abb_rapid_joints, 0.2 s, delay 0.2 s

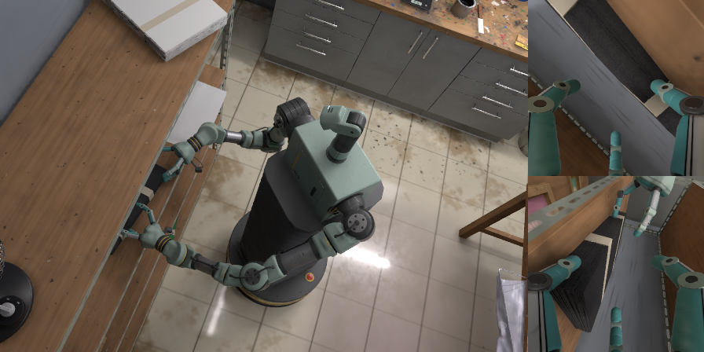R joints -8 13 25 117 -128 54 138, 496 -335 853, 95 27 -15, 22 -23 95, 111, tips 0 -63 147, 55 32 147, -55 32 146. L joints 63 2 -88 51 -5 11 53, 671 -190 854, 48 -85 -22, 8 29 -95, 111, tips 0 63 147, 55 -32 147, -55 -32 146. Torso joints 482. Camera 685 404 2428, -31 -32 -89, -88 45 15
T_ROB_R: MoveAbsJ [-8.1,13.0,25.4,116.7,-128.2,53.5,137.7], vmax, fine, tool0;
T_ROB_R: g_MoveTo 111.3;
T_ROB_R: Set_thumb [0.0,-63.5,146.6];
T_ROB_R: Set_index [55.2,31.6,146.6];
T_ROB_R: Set_middle [-55.3,31.8,146.5];
T_ROB_L: MoveAbsJ [63.2,2.2,-87.9,51.0,-5.1,10.9,53.3], vmax, fine, tool0;
T_ROB_L: g_MoveTo 110.7;
T_ROB_L: Set_thumb [0.0,62.9,146.7];
T_ROB_L: Set_index [55.3,-32.0,146.5];
T_ROB_L: Set_middle [-54.8,-31.6,146.4];
Set_torso [481.9];

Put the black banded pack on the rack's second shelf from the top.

T_ROB_R: MoveAbsJ [-7.4,12.4,25.4,117.4,-132.8,52.5,141.3], vmax, fine, tool0;
T_ROB_R: g_MoveTo 109.6;
T_ROB_R: Set_thumb [0.0,-61.7,147.2];
T_ROB_R: Set_index [54.9,31.4,146.6];
T_ROB_R: Set_middle [-55.0,31.7,146.5];
T_ROB_L: MoveAbsJ [62.8,1.1,-86.8,50.2,-5.7,9.6,52.1], vmax, fine, tool0;
T_ROB_L: g_MoveTo 109.7;
T_ROB_L: Set_thumb [0.0,61.9,147.3];
T_ROB_L: Set_index [55.0,-32.5,146.6];
T_ROB_L: Set_middle [-54.6,-31.3,146.4];
